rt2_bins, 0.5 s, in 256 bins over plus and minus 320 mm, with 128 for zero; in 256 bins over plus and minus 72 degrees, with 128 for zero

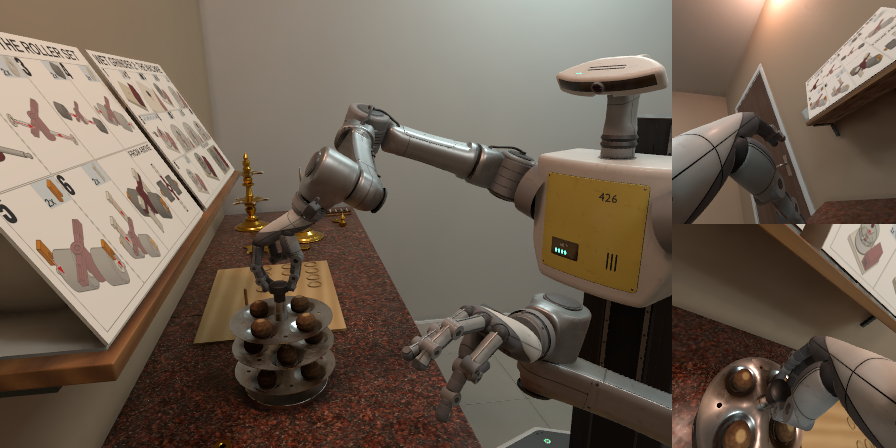R 733 -206 214, 0 1 -100, 68 -73 -1, 29, tips 15 28 134, 26 74 136, 6 72 135, -11 45 62. L 722 214 237, 89 2 -46, -44 -23 -87, 104, tips 9 10 133, 25 -111 135, 7 -113 136, -11 -44 71. Base. Camera 1027 576 558, -46 -85 -27, -87 49 -5

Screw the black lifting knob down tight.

0 128 128 128 128 128 109 178 128 122 129 129 132 129 128 132 129 128 128 129 128 128 128 128 128 128 0 128 128 128 128 128 128 128 128 128 128 128 128 128 128 128
